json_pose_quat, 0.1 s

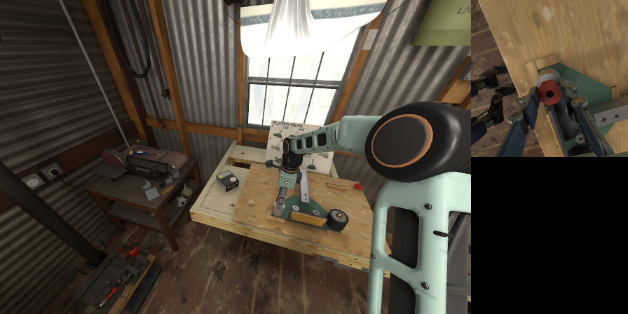R 494 253 127, 2 2 -100, 98 22 2, 36. Base. Camera -5 181 688, 69 43 -58, 53 -85 0
{"arm": {"position": [0.494, 0.253, 0.127], "rotation": [0.000, 0.625, 0.781, 0.012], "gripper": 0.036}, "base": [0.000, 0.000, 0.000]}

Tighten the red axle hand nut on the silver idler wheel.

{"arm": {"position": [0.494, 0.255, 0.128], "rotation": [-0.003, 0.636, 0.772, 0.014], "gripper": 0.057}}
